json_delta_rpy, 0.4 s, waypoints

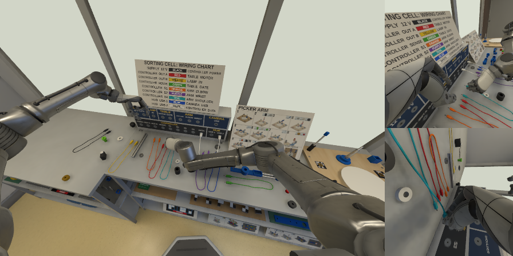R 661 82 866, 74 -19 -64, 24 97 0, 0, tips 17 39 135, 17 60 137, 7 48 68, -11 46 60. L 689 245 1065, -26 -35 -90, -60 79 -14, 17, tips 15 -28 134, 16 -74 135, 7 -47 80, -11 -43 71. Base. Camera 139 -1 1499, 72 -3 -70, -3 -100 0

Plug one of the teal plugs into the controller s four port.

{"right": {"position": {"x": -61.9, "y": 15.5, "z": 76.5}, "rotation": {"roll": -2.2, "pitch": -4.4, "yaw": -2.8}, "thumb": {"thumb_x": 4.0, "thumb_y": 31.7, "thumb_z": -14.0}, "index": {"index_x": 6.9, "index_y": -33.4, "index_z": -16.2}, "middle": {"middle_x": 0.0, "middle_y": 1.0, "middle_z": 0.0}, "ring": {"ring_x": 0.0, "ring_y": 0.6, "ring_z": -0.5}}, "left": {"position": {"x": 0.2, "y": 0.1, "z": -0.3}, "thumb": {"thumb_x": -0.2, "thumb_y": 0.1, "thumb_z": 0.0}, "index": {"index_x": 0.1, "index_y": 0.5, "index_z": 0.0}, "middle": {"middle_x": -0.1, "middle_y": -0.1, "middle_z": 0.3}}, "base": {"forward": 0.1, "left": 0.0, "turn_left": 0.0}}
